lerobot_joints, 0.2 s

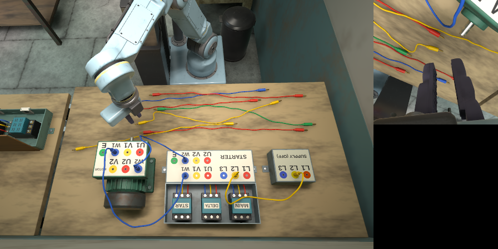R joints 130 21 20 71 -36 104 -99, -156 -462 190, 5 -7 -100, -71 -71 1, 17. Torso joints 292. Base. Camera 13 -753 779, -3 40 -92, 100 -1 -4
{"j1.pos": 129.9, "j2.pos": 21.2, "j3.pos": 20.1, "j4.pos": 71.0, "j5.pos": -35.8, "j6.pos": 104.3, "j7.pos": -98.8, "grip.pos": 24, "t1.pos": 291.7, "forward.pos": 0.0, "left.pos": 0.0, "turn_left.pos": 0.0}

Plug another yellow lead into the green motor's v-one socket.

{"j1.pos": 129.0, "j2.pos": 20.3, "j3.pos": 19.9, "j4.pos": 74.7, "j5.pos": -40.8, "j6.pos": 104.2, "j7.pos": -103.8, "grip.pos": 24, "t1.pos": 291.7, "forward.pos": 0.0, "left.pos": 0.0, "turn_left.pos": 0.0}
